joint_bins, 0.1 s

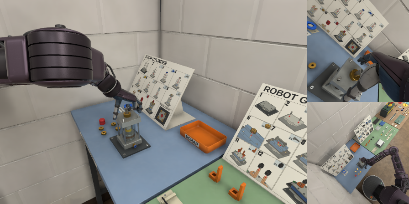R joints 101 45 -118 119 47 -62 88, 502 -128 991, 0 0 -100, 100 3 0, 81, tips 12 -11 103, 20 89 104, 5 89 105, -8 34 55, -18 33 50. Torso joints 724. Base. Camera 279 -690 1328, 47 77 -44, 85 -52 -1

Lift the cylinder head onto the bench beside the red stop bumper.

126 128 128 127 126 128 129 253 128 128 128 128 128 128 128 128 128 128 128 128 128 128 128 128 128 128 128
